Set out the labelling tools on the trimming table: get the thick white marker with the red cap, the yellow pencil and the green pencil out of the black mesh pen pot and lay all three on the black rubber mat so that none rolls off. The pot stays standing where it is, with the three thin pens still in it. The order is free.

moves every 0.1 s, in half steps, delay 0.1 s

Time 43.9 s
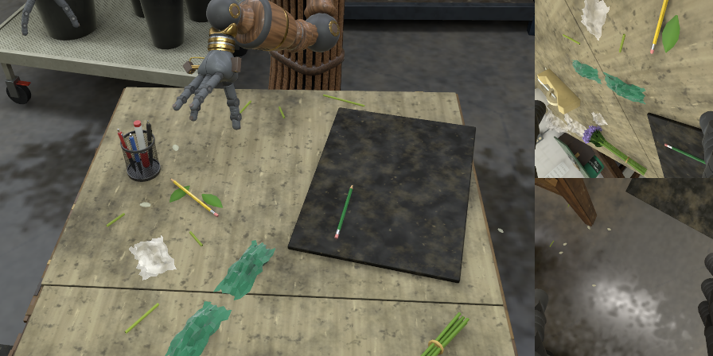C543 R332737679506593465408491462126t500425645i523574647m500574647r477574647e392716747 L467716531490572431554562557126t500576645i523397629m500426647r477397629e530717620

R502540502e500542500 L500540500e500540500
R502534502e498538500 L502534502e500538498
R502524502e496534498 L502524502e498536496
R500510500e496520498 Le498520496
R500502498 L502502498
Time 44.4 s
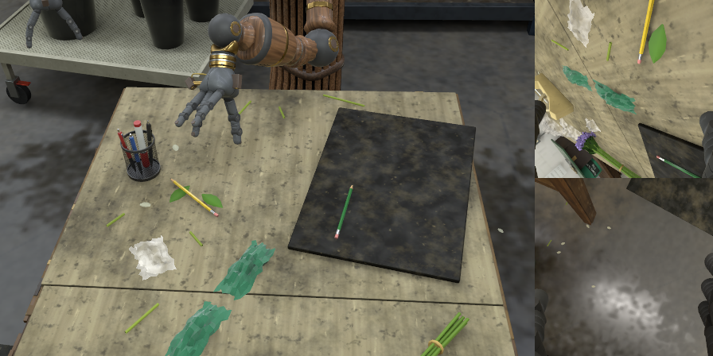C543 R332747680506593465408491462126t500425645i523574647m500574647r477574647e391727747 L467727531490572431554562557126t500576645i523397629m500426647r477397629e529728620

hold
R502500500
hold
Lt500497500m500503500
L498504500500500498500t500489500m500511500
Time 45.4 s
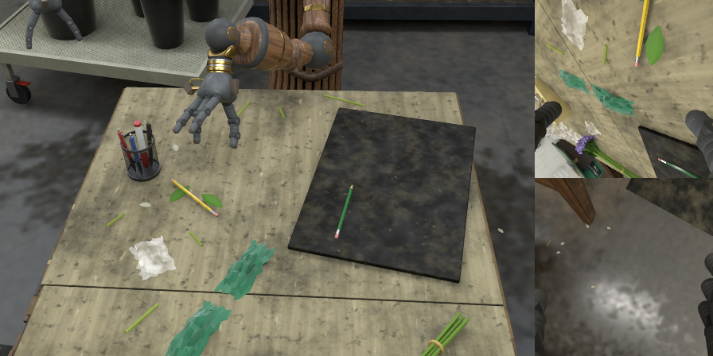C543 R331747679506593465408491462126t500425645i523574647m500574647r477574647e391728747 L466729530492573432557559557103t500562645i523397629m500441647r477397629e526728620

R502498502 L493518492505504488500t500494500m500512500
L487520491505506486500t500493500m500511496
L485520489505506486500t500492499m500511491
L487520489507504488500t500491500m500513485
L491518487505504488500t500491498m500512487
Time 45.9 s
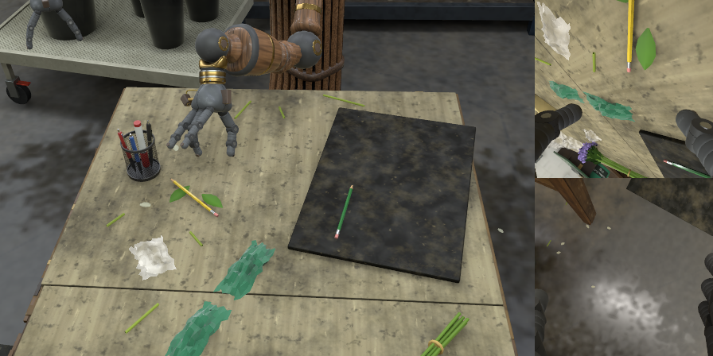C543 R332748679506593465408491462126t500425645i523574647m500574647r477574647e391728747 L464735527498577436567548557077t500553645i523397629m500459643r477397629e517728620

L493518490505506488500t500491495m500511492
L493518490505506488500t500491492m500510497
R500500502 L491520489505504488500t500491489
R500500500 L493520490505504486500t500488488m500505500
L493518490505504486500t500490491m500505500
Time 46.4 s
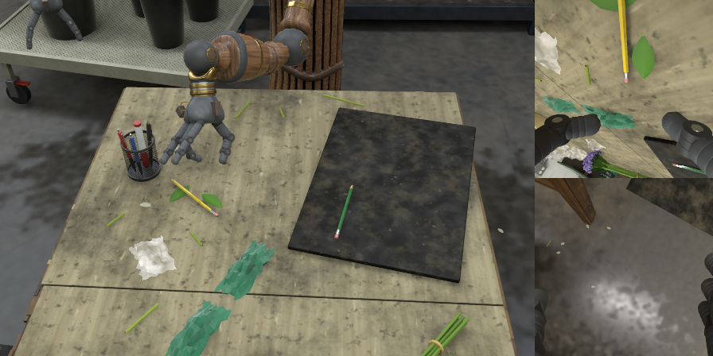C543 R332747679506593465408491462126t500425645i523574647m500574647r477574647e391728747 L461740524505580441574537556046t500539638i523397629m500476631r477397629e509725620

R502498500 L493518492505504488500t500492495m500504500
L493518492505506488500t500494498
L491520489507506488500t500494500
L491520487507504488500t500497500
L491520487505504488500t500496500i500502502m500503499r500502501
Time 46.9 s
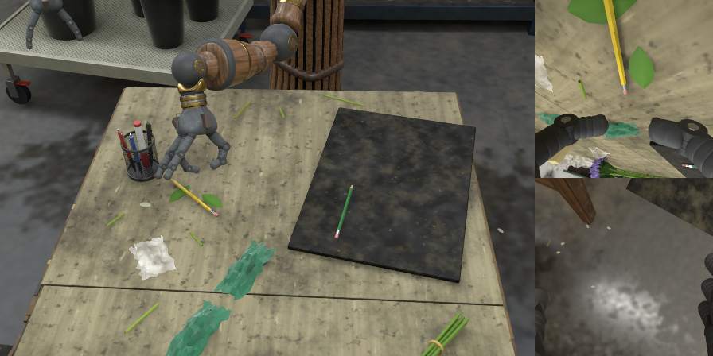C543 R332747679506593465408491462126t500425645i523574647m500574647r477574647e391728747 L458746521512582445581525554029t500527629i523397629m500481631r477397629e501721619

L491518489505506488500t500495500i500500501m500501500r500500499
L491516491505506488500t500499500r500499500
L491518491503504490500t500498499i500501501m500503499r500500501
R500500502 L489518491502502494500t500500499i500500499m500499500r500499500
L491516491t500497500i500499499
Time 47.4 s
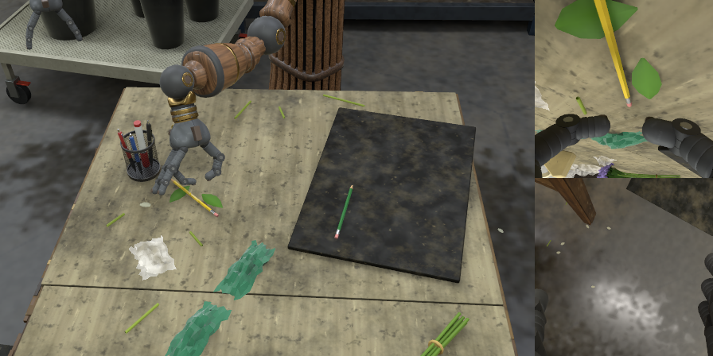C543 R332747679506593465408491462126t500425645i523574647m500574647r477574647e391728747 L456752518519583448585513551023t500523629i523398630m500482630r477397629e494714618

L494512494
L496510496i500497497
L498506498
L498502498
Li500497497
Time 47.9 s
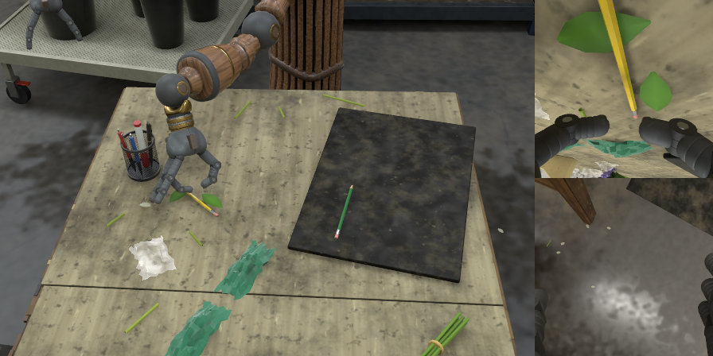C543 R332748679506593465408491462126t500425645i523574647m500574647r477574647e391728747 L454755516519584448585512551021t500521629i523399631m500481630r477397629e491711617

hold
hold
hold
L502498500
R500498500
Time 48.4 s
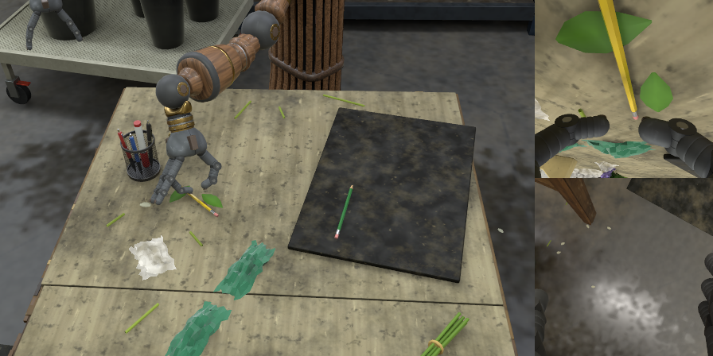C543 R332748679506593465408491462126t500425645i523574647m500574647r477574647e391728747 L454755516519584448585512551021t500521629i523400631m500481630r477397629e491710617

R498500500 L496502500
L498510498
L502518496
R502498502 L502522496498500500500
L502522498
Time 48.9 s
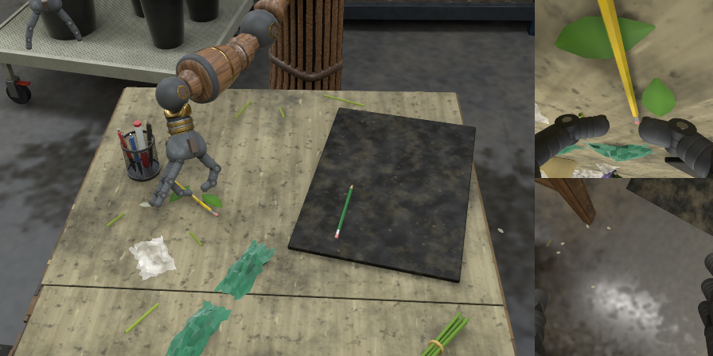C543 R331748679506593465408491462126t500425645i523574647m500574647r477574647e391728747 L454758515519584448585512551021t500521629i523400631m500481630r477397629e490709617

L502522498
R500500498 L504518498
L502512498
R502498500 L502508500
Lt500501501
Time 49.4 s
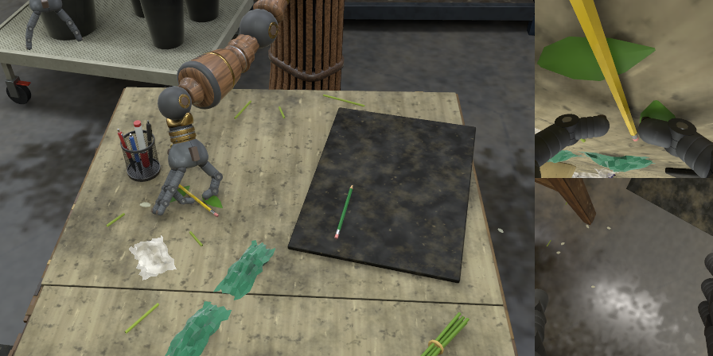C543 R331748679506593465408491462126t500425645i523574647m500574647r477574647e391728747 L454763514519583448585512551021t500520628i523400631m500481630r477397629e490709617

L500506502
hold
R500500498 Lt500502502
R500500496
Lt500503502
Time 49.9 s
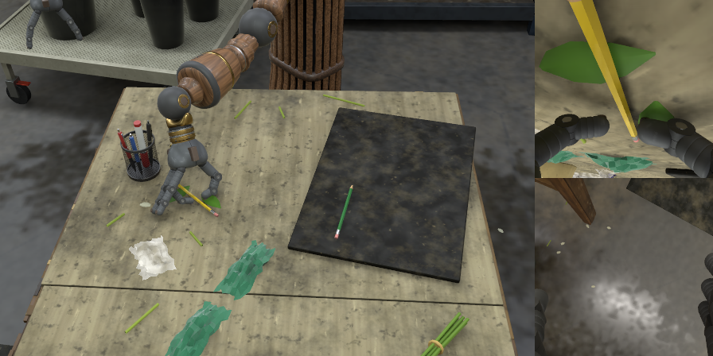C543 R332747680506593465408491462126t500425645i523574647m500574647r477574647e391728747 L454763515519583448585512551020t500519628i523400631m500481630r477397629e490709617

L504502500t500503503
L502494500
L498488504500502500500
L489486515500508500500
L480492525500512498500t500500499
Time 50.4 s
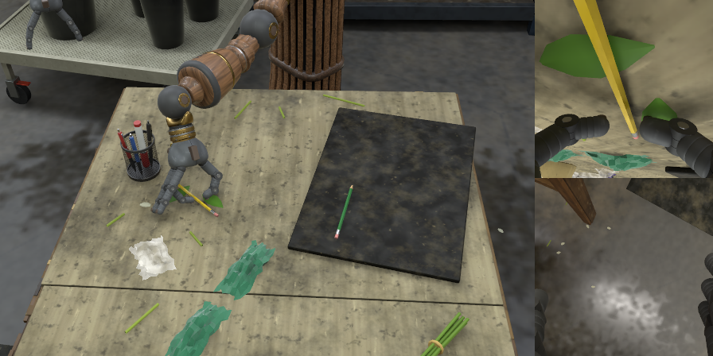C543 R332748679506593465408491462126t500425645i523574647m500574647r477574647e391728747 L454762515519583448586512550022t500522630i523400631m500481630r477397629e490710617

L478500527500512498500t500499499
L481506521500510500500
L489512511500506500500t500499499
R502498500 L502510504
L504506502
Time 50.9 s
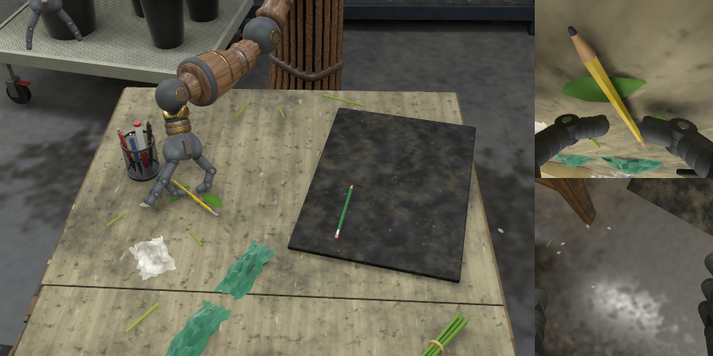C543 R332748679506593465408491462126t500425645i523574647m500574647r477574647e391728747 L450762520515583446590511542022t500521630i523400631m500481630r477397629e492717621

L498506502
L494504502
L496502500i500498498
Li500498498
L502500500
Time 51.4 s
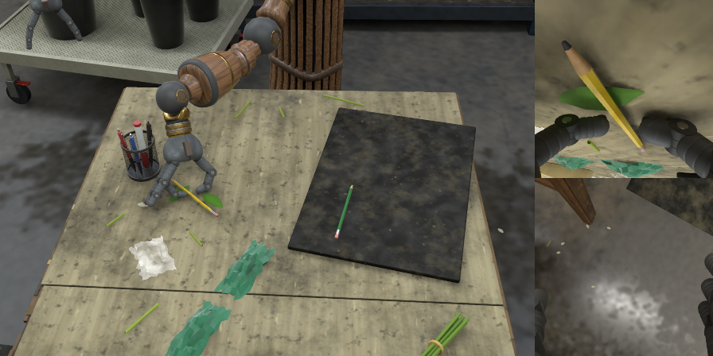C543 R331748679506593465408491462126t500425645i523574647m500574647r477574647e391728747 L449764521514583446590512542022t500521629i523399631m500481630r477397629e492717621

hold
R500500500 Lt500495500m500504500
hold
R502498500 L504500500m500504500
Lt500496500m500505500
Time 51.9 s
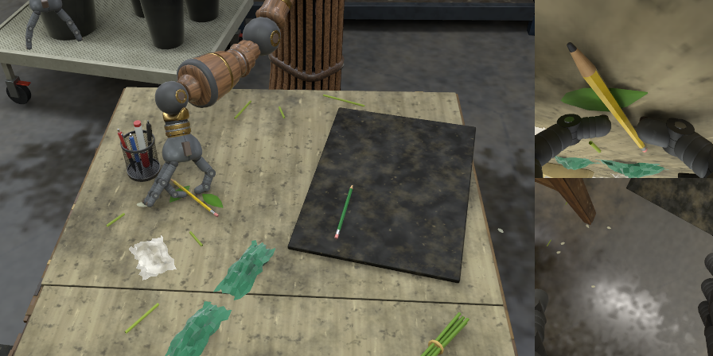C543 R331748680506593465408491462126t500425645i523574647m500574647r477574647e391728747 L449764521514583446590512542017t500518629i523399631m500484630r477397629e491717621

L504500498
R500500496 Lt500497500m500504500
R500500500 Lt500497500m500505500
Lt500496500
Lt500496500m500505501
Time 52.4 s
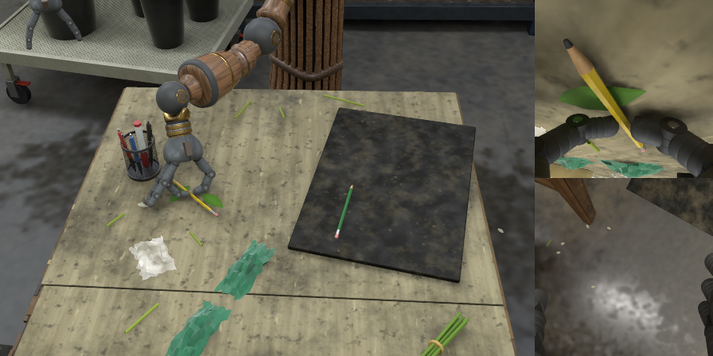C543 R332747679506593465408491462126t500425645i523574647m500574647r477574647e391728747 L449764520514583446590512542007t500514629i523399631m500489630r477397629e492717621

Lt500496499m500500501
Lt500500499i500499499m500502499
Lt500498498i500502501m500505496r500503503
Lt500499498i500505504r500507506
Lt500497498i500506505m500505497r500508506
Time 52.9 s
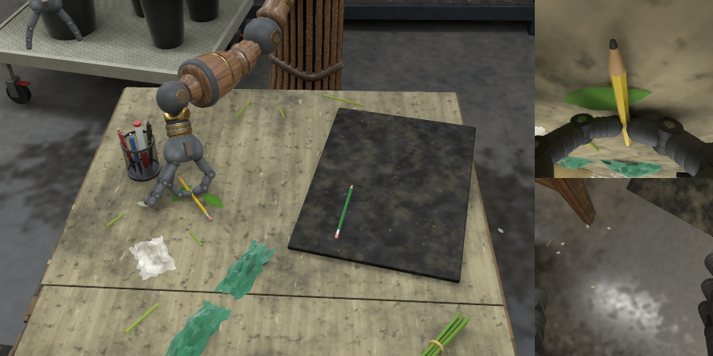C543 R332747679506593465408491462126t500425645i523574647m500574647r477574647e391728747 L450763520515583446590512542002t500512629i523400631m500492630r477398629e492717621

Li500506505m500505498r500507506
Lr500506505
Li500504503r500507504
Lm500504498r500503502
Lm500505497
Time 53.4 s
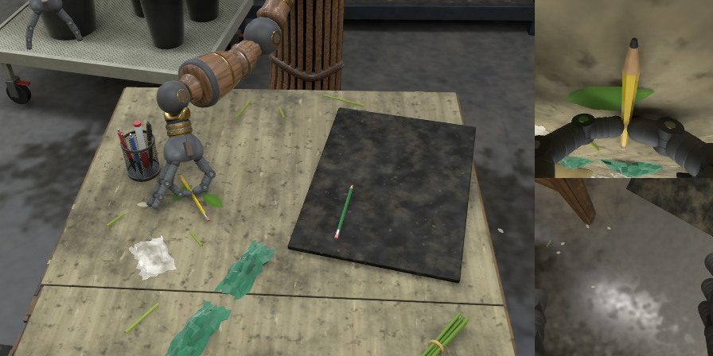C543 R332747679506593465408491462126t500425645i523574647m500574647r477574647e391728747 L449763520514583446590512542002t500512629i523405636m500492630r477408638e492717621

hold
Li500504503
hold
hold
hold
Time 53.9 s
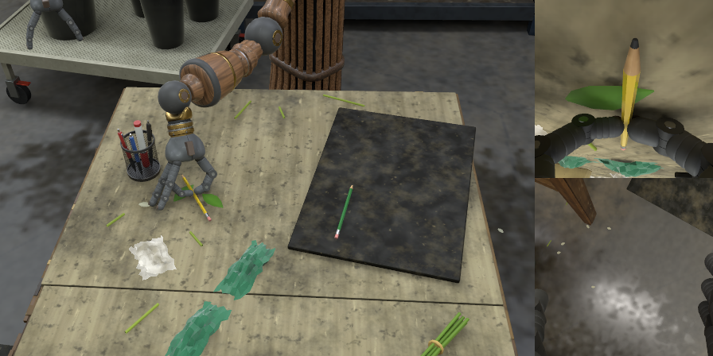C543 R332747679506593465408491462126t500425645i523574647m500574647r477574647e391728746 L450763520514583446590512542002t500512629i523405636m500492630r477413641e492717621

hold
R500498504 L496500502
R500490504e500492504 L496494502e494486500
R500480502e500478502 L498482502e496476500
R500466502e500466500 L502466502m500504498e498464500
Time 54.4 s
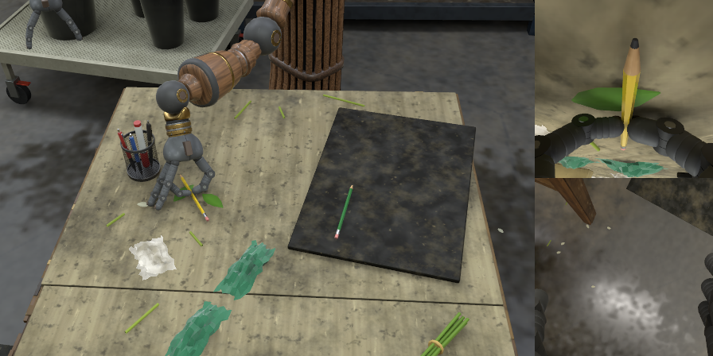C543 R332747679506593465408491462126t500425645i523574647m500574647r477574647e391727747 L449763520514583446590512542002t500512629i523407637m500492630r477413641e492716621

R502454500e500458498 L506452500t500498499i500500499m500503499r500495497e500458498
R502446498e498454496 L504444498i500498499r500494495e502456498
R502450496e498456496 L502450498r500493495e502458498
R500456498e500458498 L502458500i500501500m500503498e502460498
R500460500e500458500 L502460500i500501500r500501500e502460500
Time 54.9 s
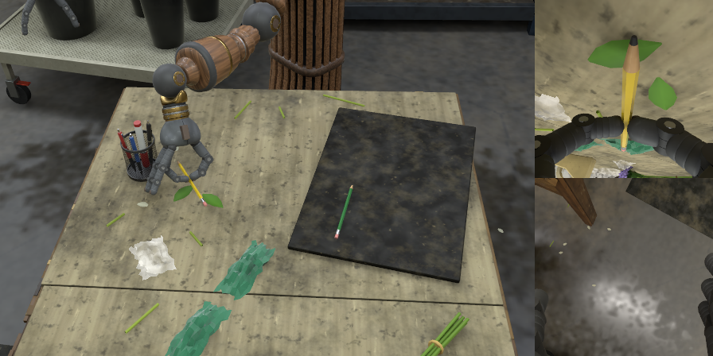C543 R332735679506593465408491462126t500425645i523574647m500574647r477574647e391716747 L449751520514583446590512542002t500512629i523407637m500492631r477408638e492706621

R500458502e500460500 L500458500r500501500e500458500
R502458502e500460500 L500456502i500501500e500460500
R500458502e500460502 L498458502r500501501e500460500
R500460502e500460502 L498460502e500460500
R500462500e500460500 L500460500e500460500
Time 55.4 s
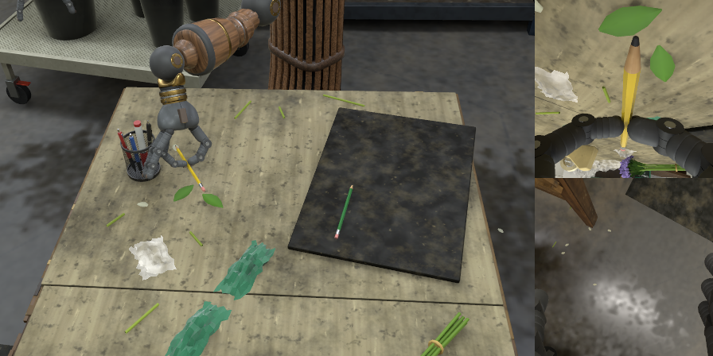C543 R332723679506593465408491462126t500425645i523574647m500574647r477574647e391705747 L450739520515583446590511542002t500512629i523410638m500492630r477407637e492694621

R500460500e500460500 L502460500e500460500
R502460500e500460500 L502460500e500460500
R502458502e500460500 L500458500e500460500
R500460502e500460500 L500460502e500460500
R500468500e502462502 L500468502e500460500
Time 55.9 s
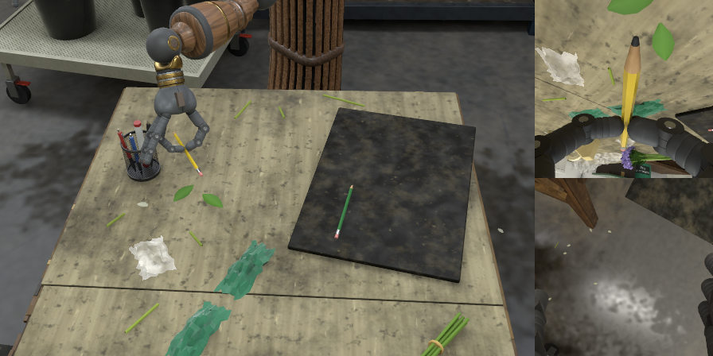C543 R332712679506593465408491462126t500425645i523574647m500574647r477574647e391694747 L450728520515583446590511542002t500512629i523410638m500492630r477409638e492683621

R500480500e504472502 L500480500e500468500
hold
L500498500
R500498500 L500498500
hold
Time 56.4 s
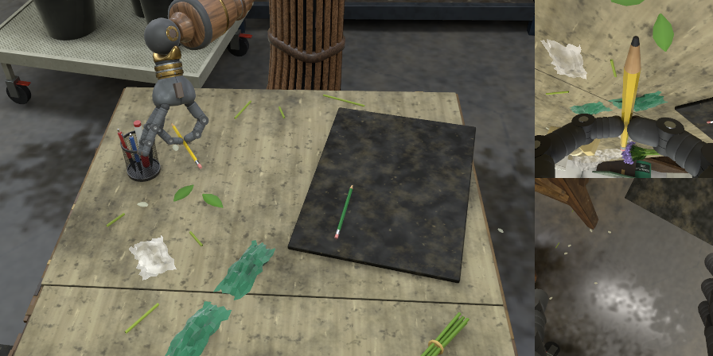C543 R332708679506593465408491462126t500425645i523574647m500574647r477574647e391688747 L449724520515583446590511542002t500512629i523410638m500492630r477409638e492677621

hold
L514498501
L530500498
L548504497500502500500
L564506496
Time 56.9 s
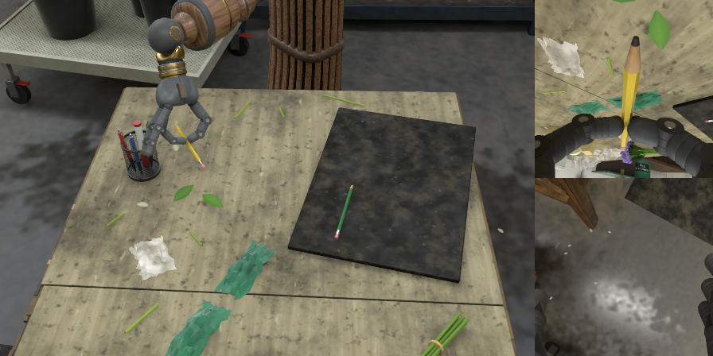C543 R331708679506593465408491462126t500425645i523574647m500574647r477574647e391688747 L452724520515583446590511542002t500512629i523410638m500492630r477409638e494679621

L585508493500506502500
L597508494500512502500
L603510494500518502500
L607510495500520502500
L605510495500522502500
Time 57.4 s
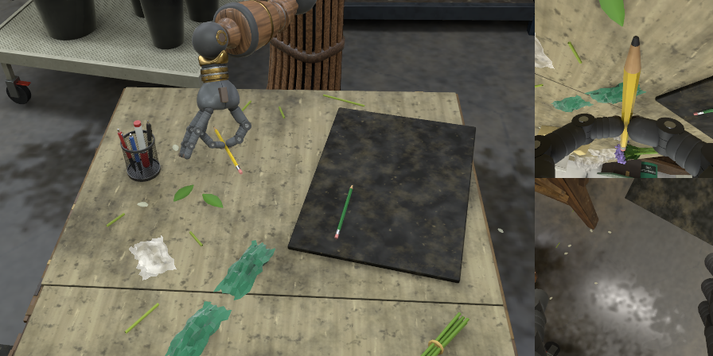C543 R331708679506593465408491462126t500425645i523574647m500574647r477574647e391688747 L475727519509583445593512534002t500512629i523410638m500492630r477409638e519689621

R500498502 L599514494502524502500
L593518492502526502500
R498502500 L595518492500526504500
L599520494500526504500
R502498502 L601522494500526502500
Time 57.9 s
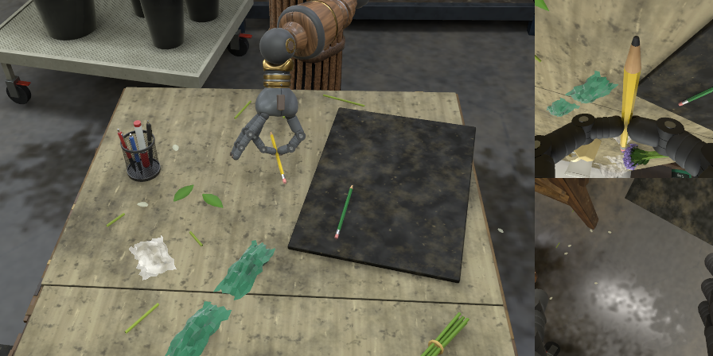C543 R331708679506593465408491462126t500425645i523574647m500574647r477574647e391688747 L502731517494583445598514511002t500512629i523410638m500493630r477409638e553685621

L601524494500528502500
L601528494502528504500
L597534494502528504500
L593538494500526504500
L589544494500518502500
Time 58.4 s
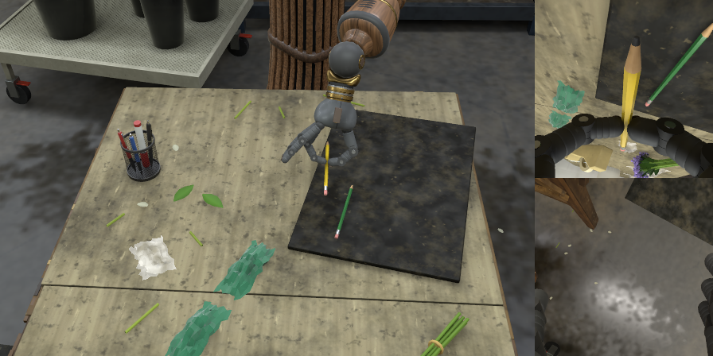C543 R332707679506593465408491462126t500425645i523574647m500574647r477574647e391688747 L529739515478583449597517485002t500512629i523410638m500493630r477409638e574671622

L582552495500512502500
L566554496
L548552497
L530546498
L520540499
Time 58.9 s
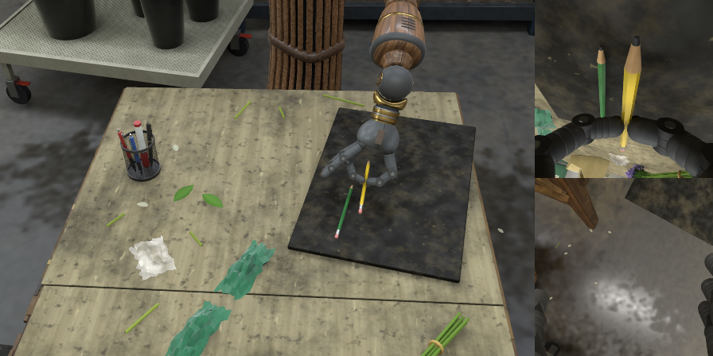C543 R332707679506593465408491462126t500425645i523574647m500574647r477574647e391688747 L549752514471582451595519475002t500512629i523410638m500493630r477409638e571674622

L512528501
L504518500
L502508500
hold
R502498500
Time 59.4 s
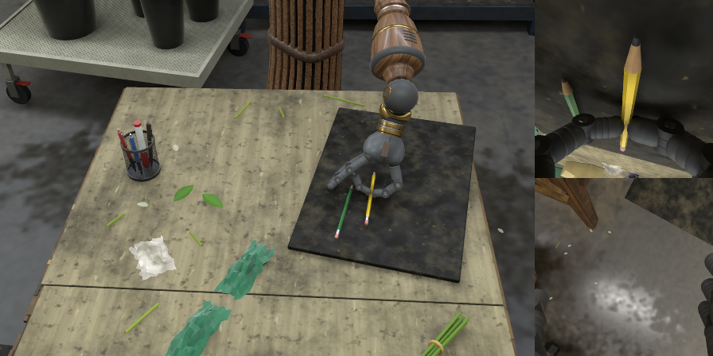C543 R331708679506593465408491462126t500425645i523574647m500574647r477574647e391688747 L552760513471582451595519475002t500512629i523410638m500493630r477409638e564677620

hold
L502498500
R500500498
Lt500499500m500502499
Lt500500499m500501500
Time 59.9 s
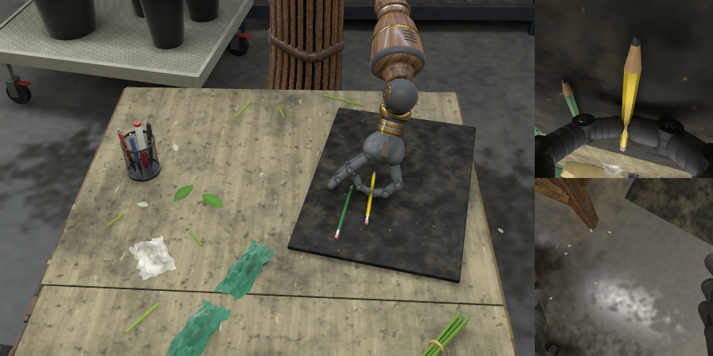C543 R332707679506593465408491462126t500425645i523574647m500574647r477574647e391688747 L552760513471582451595518475002t500512629i523410638m500493630r477409638e564677621

R500498502 L500500502t500502500m500498500
Lt500503500m500497500
R500498504 L498500500500502500500t500505500i500498499m500493500r500499499
R500500502 Lt500510501i500493496m500488500r500494495
Li500491494r500491493
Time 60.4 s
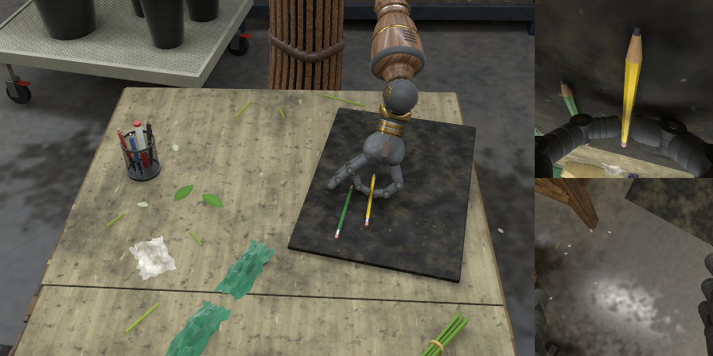C543 R332707679506593465408491462126t500425645i523574647m500574647r477574647e391688747 L552760513471582451595518475007t500514629i523410638m500490630r477409638e564677620

Lt500506500i500492494r500491493
Li500495495r500493495
Li500496497
Lm500499500r500498498
hold
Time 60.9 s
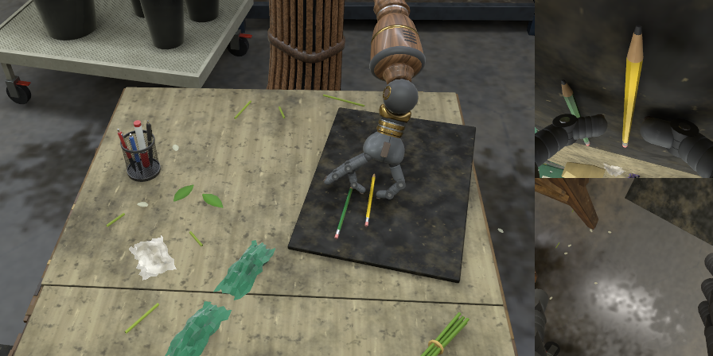C543 R332708679506593465408491462126t500425645i523574647m500574647r477574647e391688747 L552760513471582451595518475025t500522629i523399630m500480630r477398630e564677620

L502498500
L502494500
L500486502
L498472502i500499499
L492458503
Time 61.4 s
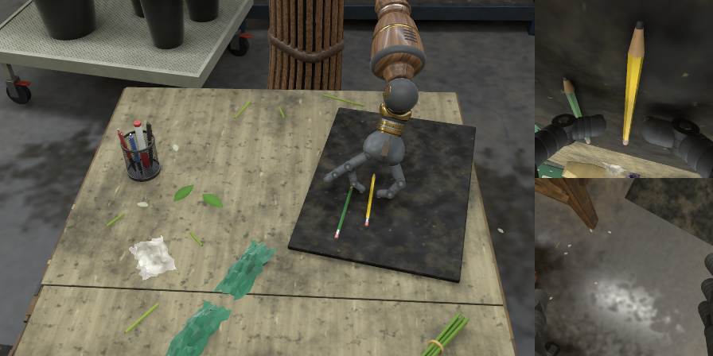C543 R332708679506593465408491462126t500425645i523574647m500574647r477574647e391688747 L552758513471582451595518475026t500523629i523398630m500479631r477398629e566677621

L480446505
L469442508
L461446510
L461458510500500500500
L469472508
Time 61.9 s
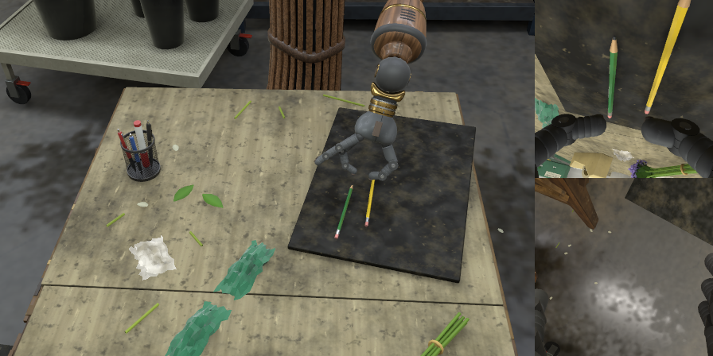C543 R332707679506593465408491462126t500425645i523574647m500574647r477574647e391688747 L546745515471582451595518475026t500523629i523398630m500479631r477398629e577668623

L482486505
hold
hold
hold
Lt500502502m500498502
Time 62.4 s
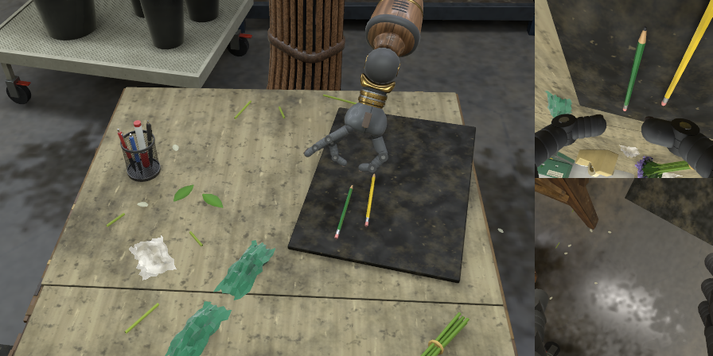C543 R332708679506593465408491462126t500425645i523574647m500574647r477574647e391688747 L541741516471582451595518475026t500523629i523399630m500479631r477398629e580665623

Lt500513511m500487511
Lt500530517m500468517
Lt500543514m500459514
Lt500542506m500464506
Lt500527500m500475499
